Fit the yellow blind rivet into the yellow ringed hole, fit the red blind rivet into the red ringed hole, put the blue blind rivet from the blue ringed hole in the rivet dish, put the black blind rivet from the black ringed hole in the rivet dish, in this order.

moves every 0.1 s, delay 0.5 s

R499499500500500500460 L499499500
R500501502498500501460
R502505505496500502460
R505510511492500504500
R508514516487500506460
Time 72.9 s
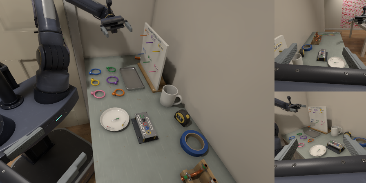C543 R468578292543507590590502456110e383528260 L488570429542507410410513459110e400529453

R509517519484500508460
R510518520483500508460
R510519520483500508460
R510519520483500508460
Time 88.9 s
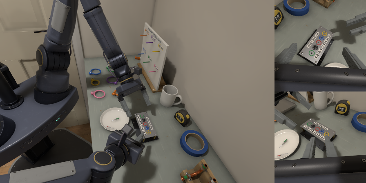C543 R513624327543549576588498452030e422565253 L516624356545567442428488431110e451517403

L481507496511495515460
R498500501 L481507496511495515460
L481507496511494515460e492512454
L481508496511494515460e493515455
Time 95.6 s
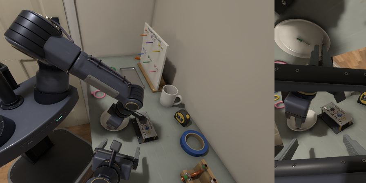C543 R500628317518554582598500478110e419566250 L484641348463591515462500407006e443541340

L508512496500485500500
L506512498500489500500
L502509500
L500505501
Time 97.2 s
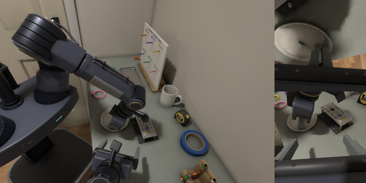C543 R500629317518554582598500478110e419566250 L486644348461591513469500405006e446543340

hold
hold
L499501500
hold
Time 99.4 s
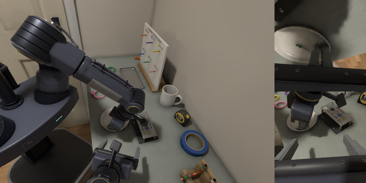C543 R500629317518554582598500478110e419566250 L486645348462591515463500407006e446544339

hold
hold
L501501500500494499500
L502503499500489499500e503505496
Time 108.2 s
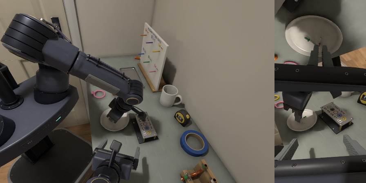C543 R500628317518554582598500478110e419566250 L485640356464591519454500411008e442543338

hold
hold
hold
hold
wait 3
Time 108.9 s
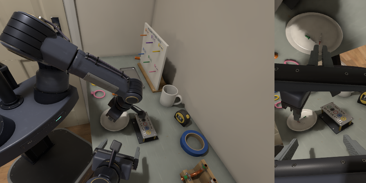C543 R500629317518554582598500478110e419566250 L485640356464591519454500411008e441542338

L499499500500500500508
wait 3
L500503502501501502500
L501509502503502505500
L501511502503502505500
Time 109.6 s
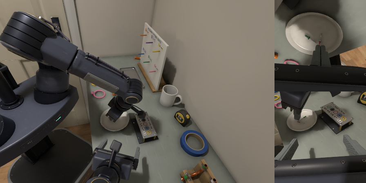C543 R500629317518554582598500478110e419566250 L485640356464591519454500411000e441542338

L500510501
L499508501
L499506501
L500503501
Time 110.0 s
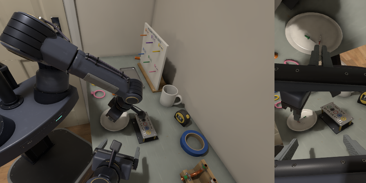C543 R500628317518554582598500478110e419566250 L485640356463591519454500411006e442543338

hold
hold
L500501501500500500497
hold
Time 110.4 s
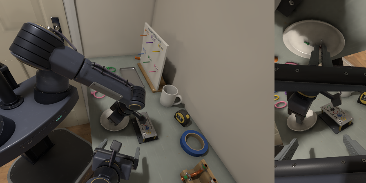C543 R500629317518554582598500478110e419566250 L485645356459588523452500412006e446547336

hold
hold
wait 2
L499501501500500500508
hold
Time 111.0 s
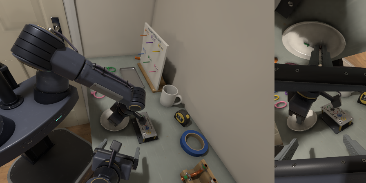C543 R500629317518554582598500478110e419566250 L485645356459588523452500412001e446547336

hold
hold
hold
hold
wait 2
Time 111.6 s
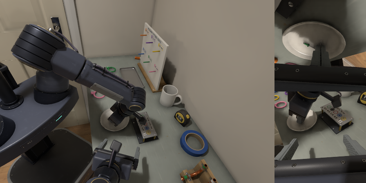C543 R500629317518554582598500478110e419566250 L485645356458588523452500412000e446548336

L499501501500500500497
hold
hold
hold
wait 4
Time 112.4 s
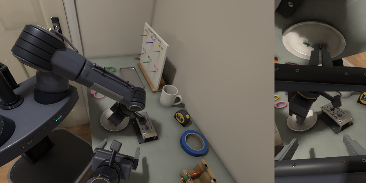C543 R500629317518554582598500478110e419566250 L485645356458588523452500412002e446548336

L499501501499500499508
hold
L499501501500500500500
hold
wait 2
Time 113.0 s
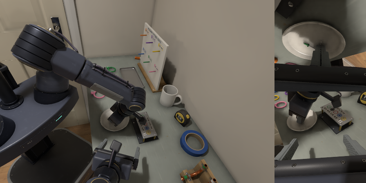C543 R500629317518554582598500478110e419566250 L485645356459588523452500412001e446548336

L499501501500500500497
hold
hold
hold
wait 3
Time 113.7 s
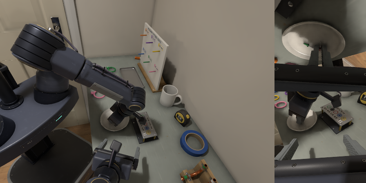C543 R500629317518554582598500478110e419566250 L485645356459588522452500412007e446547336

hold
L499501501500500500508
hold
hold
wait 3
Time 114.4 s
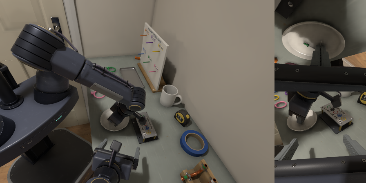C543 R500629317518554582598500478110e419566250 L485645356459588522452500412000e446547336

L500500501e499503498
L500498501e498502498
L501497500499500499500
L503498499499500498500
L503500499
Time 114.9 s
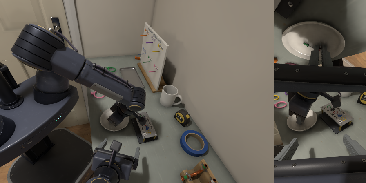C543 R500629317518554582598500478110e419566250 L485645356459588523452500412007e446547336

L501502499
L500503500
hold
hold
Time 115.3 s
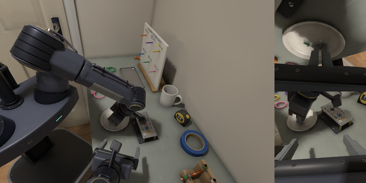C543 R500629317518554582598500478110e419566250 L485645356459589522452500412007e446548336

L500501501500500500497
hold
hold
hold
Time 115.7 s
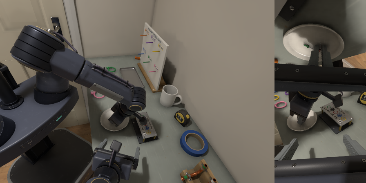C543 R500628317518554582598500478110e419566250 L486645355460589522452500412007e446548336

hold
hold
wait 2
R507500505 L499496501499500499500
R516501510501500500500 L499491501498501498500
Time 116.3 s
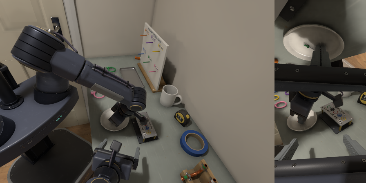C543 R500629317518554582598500478110e419566250 L486645355460589522452500412001e446548336

R528503518503500499500 L501484500496502496500
R538504523504500499500 L503481500493504493500
R542504526504500499500e535528527 L505484499490506490500
R540504525503501498500e532527528 L507489498489506488500
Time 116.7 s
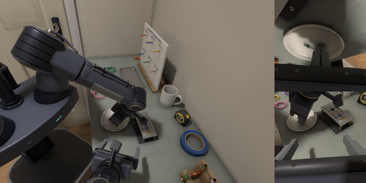C543 R500629317519554582598500478110e419566250 L486645355460589522452500412001e446548336

R531503520503501499500e523522524 L509493497489507487500
R520501513 L510494497489507487500
R509500506 L510495496489507486500
R502499502500500499500 L509495496489507486500
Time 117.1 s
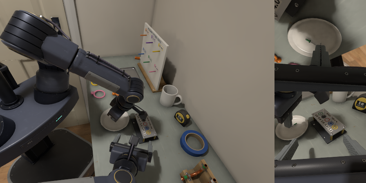C543 R514630326518550585598501479110e429572256 L488639355469594516448497415001e442541339

R499499500 L509495496490508486500
L510495497490508485500
L510495497491507485500
L510494497491507484500
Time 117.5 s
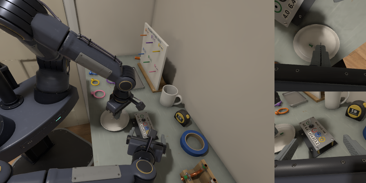C543 R525632334519547586598501478110e440581267 L492636354489599502439495421001e436532346

L510495496491507484500
L509495496491507485500
L507496497493505487500
L506496498495504489500
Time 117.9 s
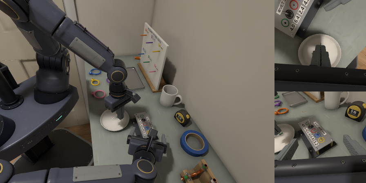C543 R525632334519547586598500478110e440582268 L497634352511599488429499429001e432524355

L505497498496504491500e523497542
L503500499497503493500
L500503500498502495500
L501499499498502495500
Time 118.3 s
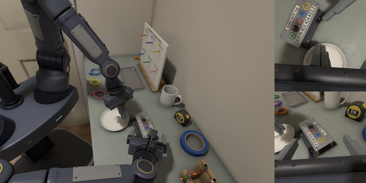C543 R525632334519547586598500478110e440582268 L501632350531591474423508436001e435516371

L505493499497501494500e521509539
L504493498497501494500
L503495498497501494500
L503497497496500494500
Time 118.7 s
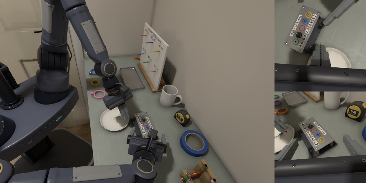C543 R525632334519547586598500478110e440582268 L503632350541586468422515439001e444514390

L506496497494495493500
L508495496492491492500
L509494495490488492500
L509494495488487493500
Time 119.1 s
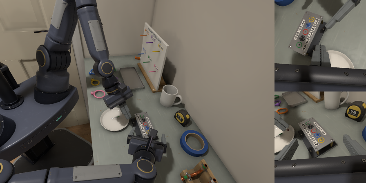C543 R525632334519547586598500478110e440582268 L505630350548581465422520440001e453518407

L509495495487487493500
L510495496487487493500
L510496497487487493500
L511497498487488493500
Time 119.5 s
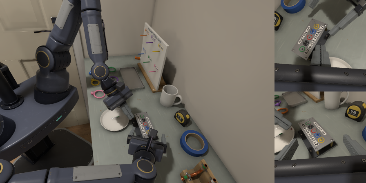C543 R525632334519547586598500478110e440582268 L508629349560571463431523431001e458521412

L514501500487490493500
L515505501487491494500
L512506502491494496500
L506503501495497497500
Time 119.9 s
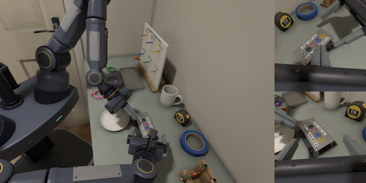C543 R525632334519547586598500478110e440582268 L513626347574557465449514415001e466527411

hold
L499500500
hold
L499499500
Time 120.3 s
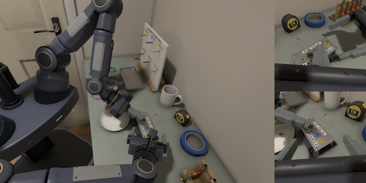C543 R525632334519547586598500478110e440582268 L519628347584543467463502407000e477536408

hold
hold
L499497500
L499495500500499501500
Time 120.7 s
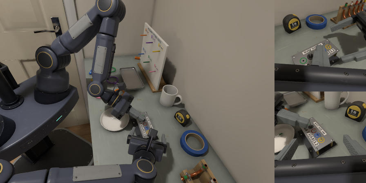C543 R525632334519547586598500478110e440582268 L521629347585540467464500407000e480539408

L499492500501498505500
L499490501503497509500
L500490502504495513500
L502491502505494516508
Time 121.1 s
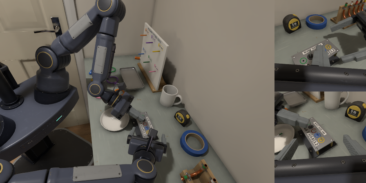C543 R525632334519547586598500478110e440582268 L521628347585540467464500407000e480539408

L504492504505493517500
L506494507505492517500
L508497510504492517500
L508498510502493518500
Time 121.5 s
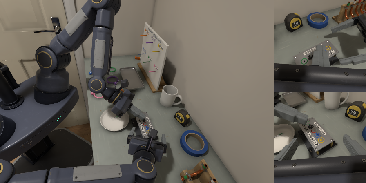C543 R525632334519547586598500478110e440582268 L521625348582549472468499405000e474533409

L509499510500494518500
L509500510499495518500
L509501510499494518500
L508502510499494518500
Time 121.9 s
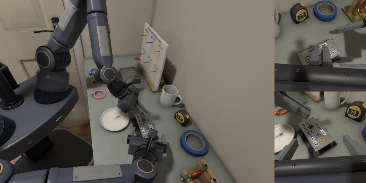C543 R525632334519547586598500478110e440582268 L523623350569570484478498402006e464525410

L507503509499494519500
L506505508499494519500
L504508506499494518500
L503510505500494517500
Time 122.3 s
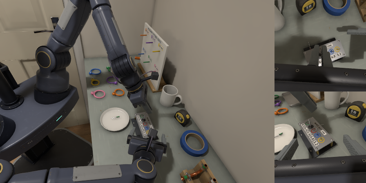C543 R525632334519547586598500478110e440582268 L528622355550586488489493401006e462524412

L503512504501494518500
L503512504502494518500
L503513504502493517500
L503514504502493517500
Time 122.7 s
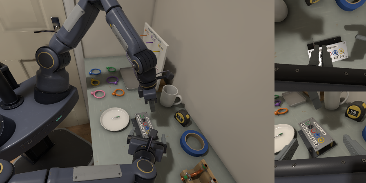C543 R525632334519547586598500478110e440582268 L531624358525596489501488401006e469530416

L502518503503494516500
L501520501503495515500e523536490
L499517500502496512500e519532494
L499512501502497507500e512522497
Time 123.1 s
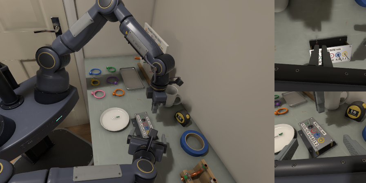C543 R525632334519547586598500478110e440582268 L533630360499600491513491401006e479539415

L499506500
hold
L499499500500500500500
hold
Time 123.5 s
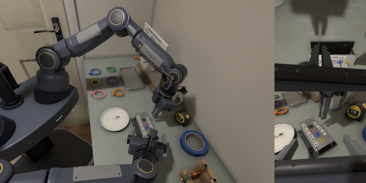C543 R525632334519547586598500478110e440582268 L534638361476597492523498403006e489552411

hold
hold
hold
L498498499
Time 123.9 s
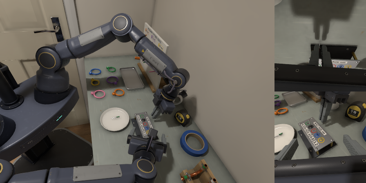C543 R525632334519547586598500478110e440582268 L534640362472596493525500403006e492558411

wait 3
L497506500499499504500e506515501
L495513500498499508500e510526503
L496513501498499507500
L498508500
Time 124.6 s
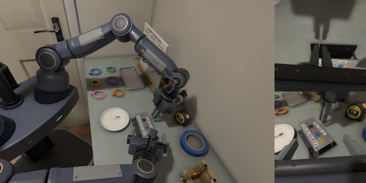C543 R525632334519547586598500478110e440582268 L534640361472596493525500403006e492558411

L498505500
L499504500
L499502500
hold
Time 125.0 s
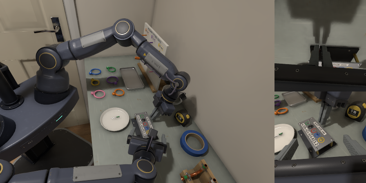C543 R525632334519547586598500478110e440582268 L533644361465593490526500403006e493563412

hold
L499500500500500500497
hold
hold
